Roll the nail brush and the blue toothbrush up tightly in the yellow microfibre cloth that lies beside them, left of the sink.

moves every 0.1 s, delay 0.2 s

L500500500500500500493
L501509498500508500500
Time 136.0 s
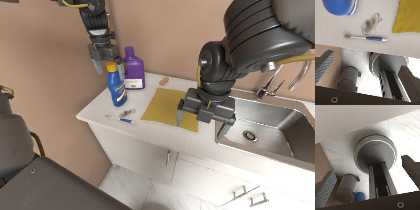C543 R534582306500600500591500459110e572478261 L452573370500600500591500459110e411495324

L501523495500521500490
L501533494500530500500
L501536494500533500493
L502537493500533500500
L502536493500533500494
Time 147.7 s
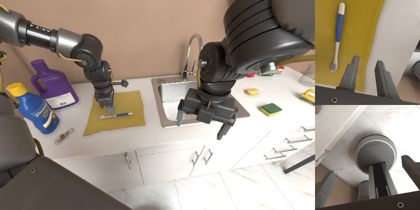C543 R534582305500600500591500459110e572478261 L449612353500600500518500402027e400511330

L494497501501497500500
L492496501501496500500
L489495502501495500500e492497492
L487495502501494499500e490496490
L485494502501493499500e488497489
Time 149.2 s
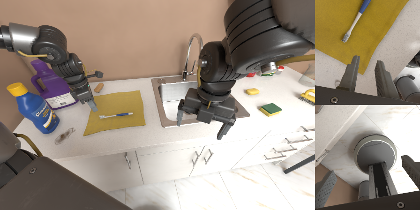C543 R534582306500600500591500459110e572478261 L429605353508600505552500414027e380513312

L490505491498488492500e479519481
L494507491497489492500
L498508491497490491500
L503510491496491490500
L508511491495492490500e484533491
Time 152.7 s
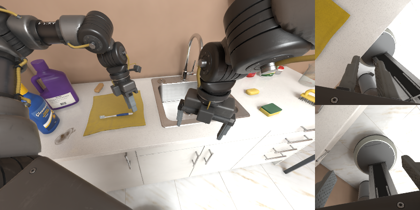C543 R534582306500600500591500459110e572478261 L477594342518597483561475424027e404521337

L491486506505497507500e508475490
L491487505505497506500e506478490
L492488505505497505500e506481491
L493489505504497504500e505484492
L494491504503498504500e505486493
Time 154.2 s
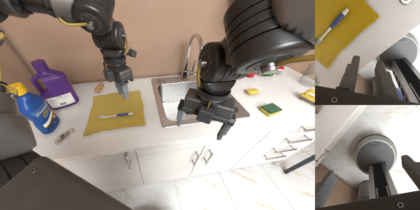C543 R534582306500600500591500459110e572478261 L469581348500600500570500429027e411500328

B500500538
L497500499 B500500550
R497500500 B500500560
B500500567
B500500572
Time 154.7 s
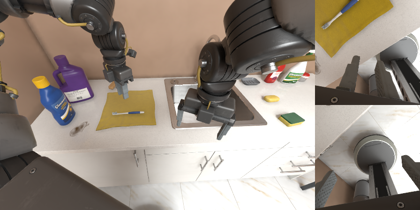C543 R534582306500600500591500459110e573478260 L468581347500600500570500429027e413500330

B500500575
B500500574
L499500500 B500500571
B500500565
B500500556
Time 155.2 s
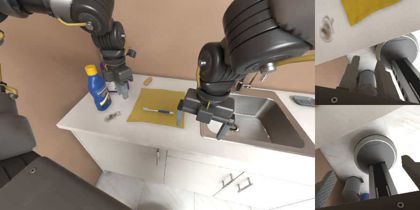C543 R534582306500600500591500459110e573478259 L468581347500600500570500429027e414500330

L502499499 B500500546
B500500534
B500500520
L502500500 B502500507
R502500500 L503500500 B511500500
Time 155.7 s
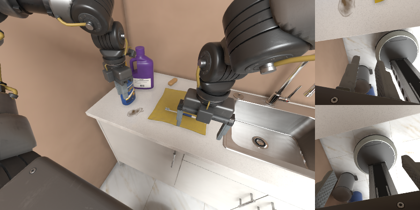C543 R534582306500600500591499459110e572478261 L469581347500600500570500429027e412501329

L503500501 B526500500
L503501504500500500500 B541500501
B550500501
B554500501
L500501501 B552500501
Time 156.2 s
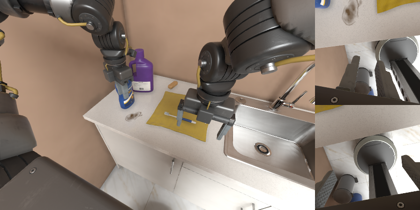C543 R534582306500600500591500459110e571478260 L469581348500600500570500429027e410501327

B543500501
B530500501
B513500501
R498498495
hold
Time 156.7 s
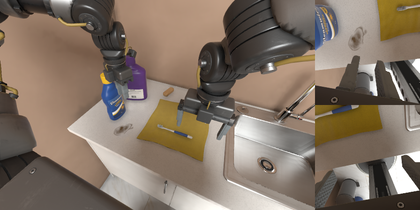C543 R534582305500600499591500459110e571478259 L469582347500600499570500429027e410500326

hold
hold
hold
R511510501500514500495 L512511517503499499506
R520518498500529500490 L521520529506498497512
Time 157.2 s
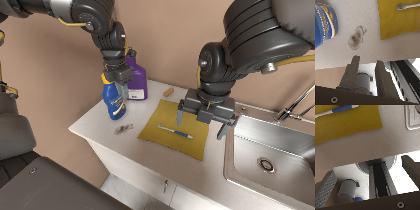C543 R534582306500600500591500459110e572478261 L469581347500600500570500429027e411501328

R526523497500537500500 L528526537508498496500
R528524499500537500495 L530526540508498496508e523514518
R527524499500536500500 L530526540508498496500e525514517
R526523499500536500495 L528525539508498496506e524516517
R525523498500536500500 L527525538509498495500e522524519
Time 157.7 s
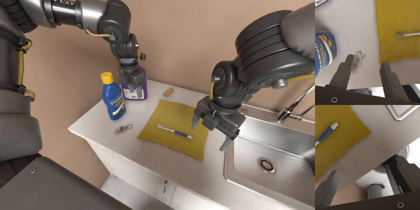C543 R545592305500600500559500419095e580483266 L480592363505599510573504431044e419506335

R525523498500536500495 L527525538509498495506e519528519
R525523498500536500500e527520509 L528525539509498495500
R526523499500537500495e534527510 L529525540508498495506
R527524499500537500500e534528508 L529525539508498495500
R525522498500534500500e530526506 L529525539508498495506
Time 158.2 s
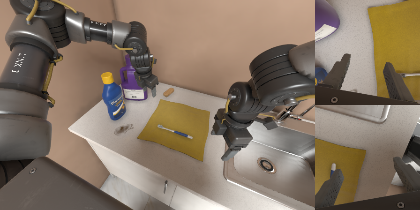C543 R558604304500600499498499400080e593492271 L494605383511596524576507435062e431517345

R515514498500522499500e519517504 L528525539509498495500
R505505499 L527524538509497495506
L526525538508497495500
L527524539508498495506
L528524539509499495500
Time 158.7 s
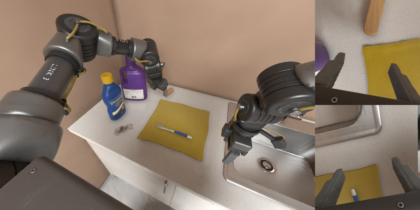C543 R566611304500600499460499409080e605502273 L508618403517591537579510439074e444529350

L528523536508498495500
L518515523505499497500
L507505509
L500499502502500499500
hold
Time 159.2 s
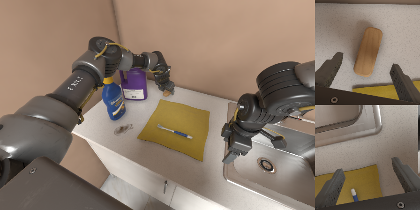C543 R566611304500600499460499408080e604502273 L519628418522586547581511442080e458544352

hold
hold
L507509509500501501482
L512517517
L512520517
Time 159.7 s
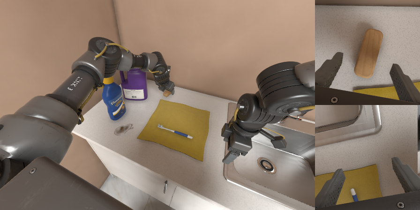C543 R566611304500600499460499408080e605502274 L520628419522585548581511442080e458545352

L508516513
L503509507
L500503502
hold
hold
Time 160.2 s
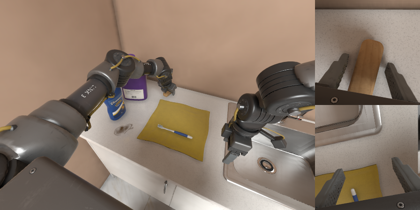C543 R566611304500600499460499408080e604502273 L524636425522585547580512442062e468554351

hold
L501500500500501500460
L500499500500501500460
L499499500500500500460
hold
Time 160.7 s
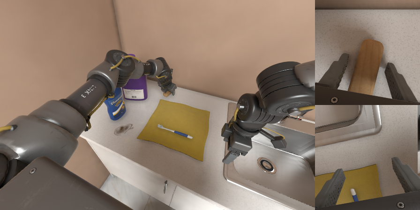C543 R566611304500600499460499408080e605502273 L524636425522585547580512441062e468554351

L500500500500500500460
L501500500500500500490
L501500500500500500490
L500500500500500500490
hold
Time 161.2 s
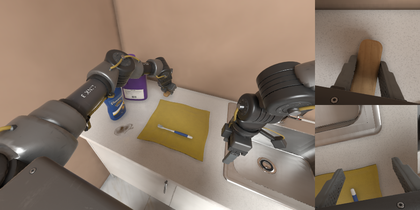C543 R566611304500600499460500408080e605502274 L524636426522585548580512441036e468554351

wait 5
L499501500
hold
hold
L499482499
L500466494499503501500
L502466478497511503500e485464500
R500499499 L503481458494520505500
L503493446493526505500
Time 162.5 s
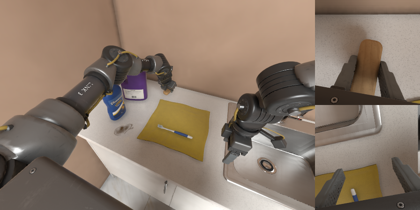C543 R566611304500600499460499408080e605502273 L524630425523585547579512440036e466549351

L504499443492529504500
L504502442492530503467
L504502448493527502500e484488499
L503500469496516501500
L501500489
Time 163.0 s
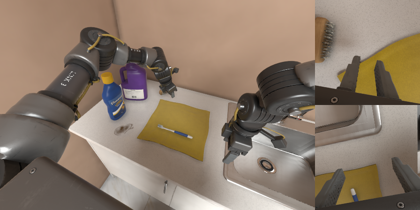C543 R566611304500600499460499408080e605502273 L525625400532591526546509411022e454537352

hold
hold
L492501519502492501527
L484502538504485503540
L479503548505481504540
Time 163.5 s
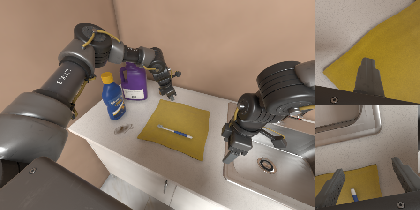C543 R566611304500600499460499408080e605502273 L526625392534592518533506406000e452535351

L480503548506480503540
L479503549507480502540
L480502545507481501540
L486501529505488501537
hold
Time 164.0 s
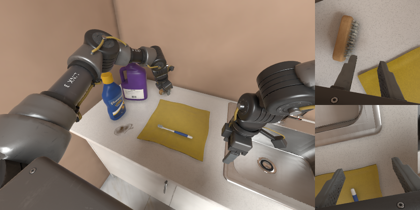C543 R566611304500600499460500408080e605502273 L517626414522591534559516421043e458540352

L499500502501499500500
hold
hold
hold
hold
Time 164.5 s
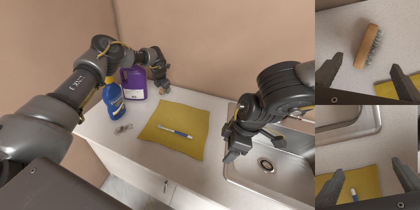C543 R566611304500600499460500408080e605502273 L513627422517590540567519428080e460543352

L501499500
hold
hold
L501500500
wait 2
L505508506500503502476
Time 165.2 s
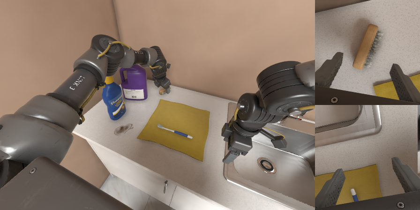C543 R566611304500600499460500408080e605502273 L514627422517590540567519428080e461543352

L509515512501505503500
L510518513501505502500
L506515510501503501500e515524499
Re500500500 L504513507e512522498
L500512505e510516498
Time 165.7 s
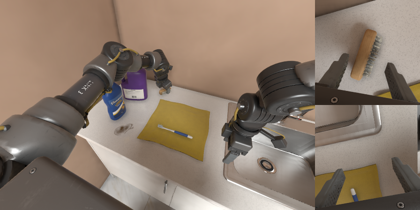C543 R566611304500600499460500408080e604502273 L516631425517590540563521425056e468549351

L501508502
hold
hold
hold
hold
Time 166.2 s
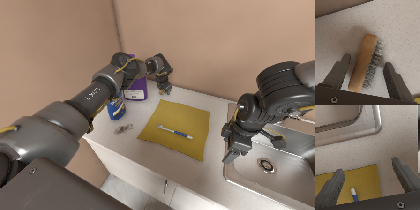C543 R566611304500600499460500408080e605502274 L518636428517590540562522425056e472556350

L499500500500500500460
L500500500500500500460
L500500500500500500460
hold
L500499500500500500460
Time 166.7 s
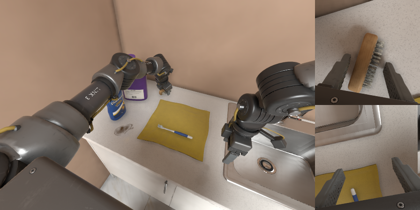C543 R566611304500600499460500408080e605502274 L518636428517590540562522425056e472556350

L500500500500500500490
L500500500500500500490
L500500500500500500490
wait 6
L500482499
L501466495499502501500
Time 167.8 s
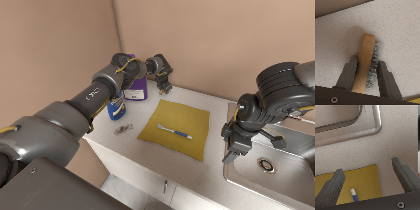C543 R566611304500600499460500408080e605502274 L518636428517590540562522425033e472556350

L503466478497509502500
L506480457494516503500
L507491445493521503500e471472503
L508498441492523503500e477478501
L509502439491525502500e479483500
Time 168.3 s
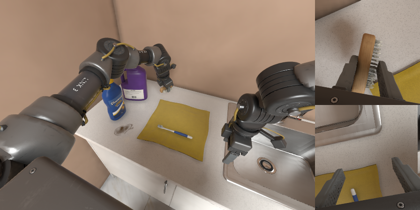C543 R566611304500600499460499408080e605502274 L519625417520592533549520415033e465545351

L509501440492525501500
L509501439493525500500
L509500439493525499500
L509500438493525497500
L509501439493525496500e489497500
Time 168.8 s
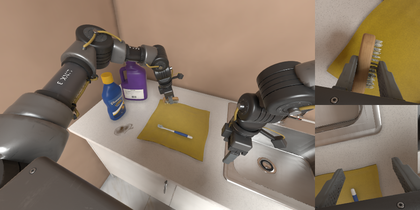C543 R566611304500600499460499408080e605502273 L524625386527595511509509401033e454536351

L509501440494524495500e491498500
L508503442495523495500e495500500
L507511454496519495500e497510502
L504519469497513497500e500516503
L502523484498506498500e502517503
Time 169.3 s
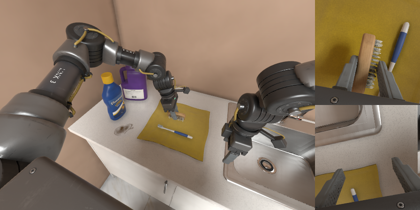C543 R566611304500600499460499408080e605502274 L528626357534593490468501405033e448535351

L501520495499502499500
L501512499
L500504500500500500519
hold
hold
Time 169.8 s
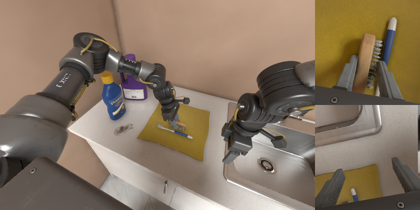C543 R566611304500600499460499408080e605502273 L529634351535592484460500408033e449541352

hold
L500500500
hold
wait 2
L499484499
L495471498501500501500
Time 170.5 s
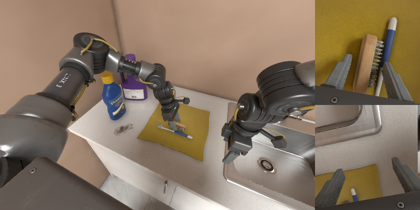C543 R566611304500600499460499408080e605502273 L529634351535592484460500408052e449541353

L480473493503500504500
R497501500500500500489 L464486486505500508497
R485509505501500500500 L455495483506500511500e485477494
R472517511503500501478 L452499483506500512500
R465522515503500501500 L451501484506500512500
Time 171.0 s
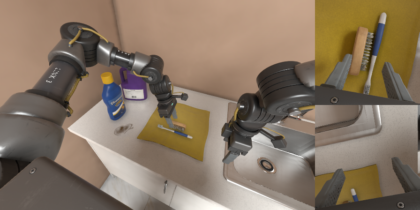C543 R566611304500600499460499408080e604502274 L521625348530595488460501408052e443533351

R465523516503500502483 L450501484507500512497
R464523515504500502500 L451500483507500512500
R467521513504500501500 L454500483506499511500
R479513507 L471500488504500507500
R492505503 L488500495
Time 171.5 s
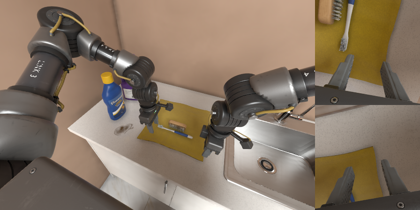C543 R550621310498600504460503408046e593511285 L497625339511599500460505408046e437525348

R500501501501500501500
hold
hold
R500499499
hold
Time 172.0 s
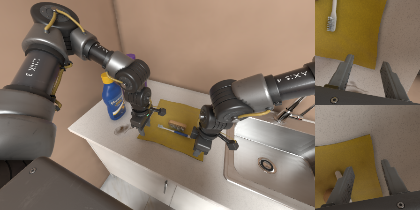C543 R544625313497600507460505408046e589515288 L489625337505600504460506409046e435523347

L499501500
R500499500
L500500499
hold
hold
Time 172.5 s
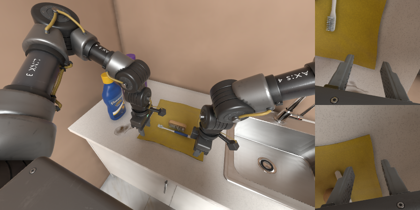C543 R544625313497600507460505408046e589515288 L489625337505600504460505409046e435523348

hold
R500512500500500500493e496506504 L499512498500499500493e506505503
R501524500500500500488 L498524496500499501488e507516507
R501530501 L498529495e505527509
R500528501 L498527496e499532509
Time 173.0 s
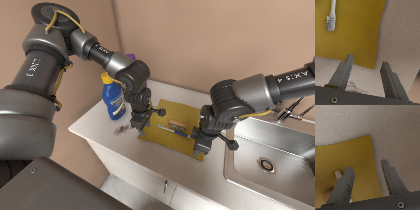C543 R544626313497600507460505409046e589515289 L489627336505600504460505408046e436524348

R500523501 L499523497e499526507
R500517499 L499518498e500518505
R500509499 L500510498e503508502
hold
hold
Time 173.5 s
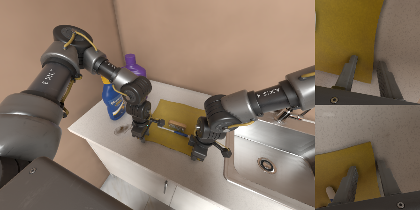C543 R544639313497600506460505408034e587525293 L488639334504600503460505408034e438537351

hold
hold
R500501500500500500466 L500501500499500500466
hold
hold
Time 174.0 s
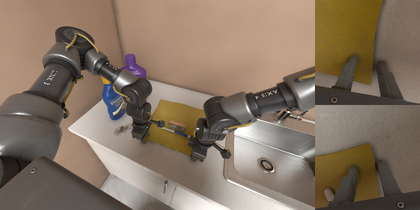C543 R544640313497600507460505409034e587526293 L488640334504600504460506408034e438537352

hold
hold
hold
hold
hold
